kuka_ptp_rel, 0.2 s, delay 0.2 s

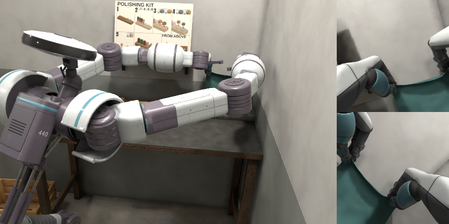R joints -41 134 78 63 107 -23 -21, 1081 -354 1038, 54 6 -84, 74 45 51, 0, tips 20 49 154, 32 62 155, 6 62 155. L joints 136 -2 -95 64 32 -85 104, 1001 -183 1038, 55 3 -83, -73 -47 -50, 0, tips 19 -48 154, 26 -64 155, 6 -62 153. Torso joints 278. Base. Camera -582 -866 1582, 78 46 -43, 52 -85 3

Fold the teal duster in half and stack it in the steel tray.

R: PTP_REL {A1 -0.33, A2 0.08, A3 0.00, A4 -0.08, A5 0.01, A6 0.31, A7 -0.12}
L: PTP_REL {A1 -0.82, A2 -0.03, A3 0.61, A4 -0.20, A5 -1.31, A6 -0.26, A7 -0.09}
L: GRIP(0.3)
